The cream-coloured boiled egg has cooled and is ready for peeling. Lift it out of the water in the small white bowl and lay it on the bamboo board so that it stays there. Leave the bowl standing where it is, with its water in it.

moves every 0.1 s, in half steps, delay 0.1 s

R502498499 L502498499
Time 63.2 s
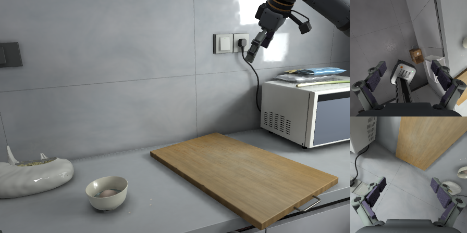C516 R561511456479582552440531427106e638513421 L462543273475594522498476597106e523505196

hold
R499498503498504505500
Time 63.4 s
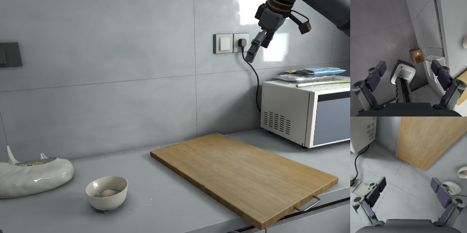C516 R561511456479583552440531427106e638513421 L462543273475594522498477597106e523504196

R492500511496508513500
R482502523493516522500
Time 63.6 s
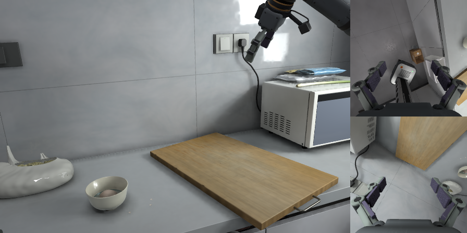C516 R560511457478583552438530427106e638512420 L462543273475594522498477597106e524503196

R474506533489522531500
R466510542484530540500
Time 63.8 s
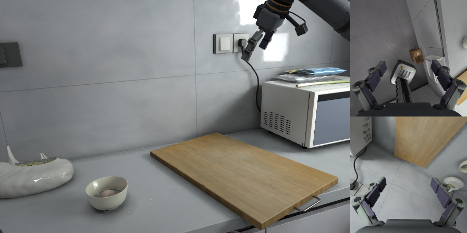C516 R558512459475582551433523430106e636515422 L462543273475594522498477597106e524503196

R455514548479536547500
R446520557475542551500e448558527
